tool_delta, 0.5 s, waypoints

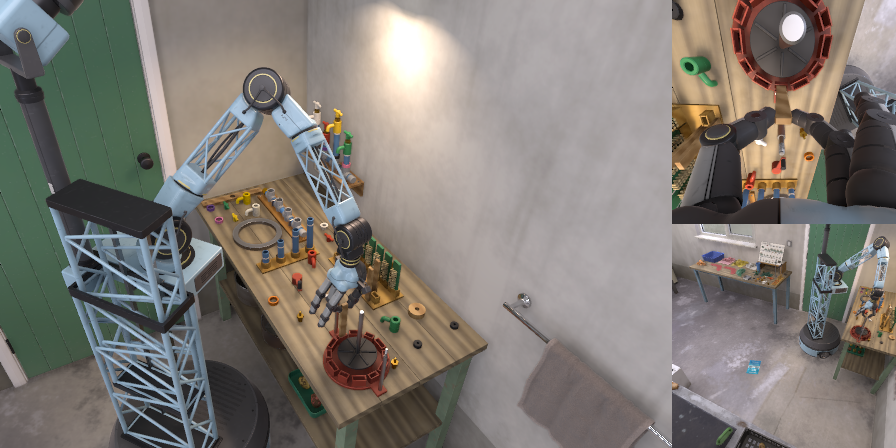R 79 1115 1081, -3 100 -2, -85 -4 -52, 15, tips 0 -22 174, 30 99 175, 0 17 177, -30 95 177. Base. Camera 1291, 3 59 80, 100 -5 0

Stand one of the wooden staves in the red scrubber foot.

R500500513500500500486t500519492i500500500m500472487r500501499 B500500499
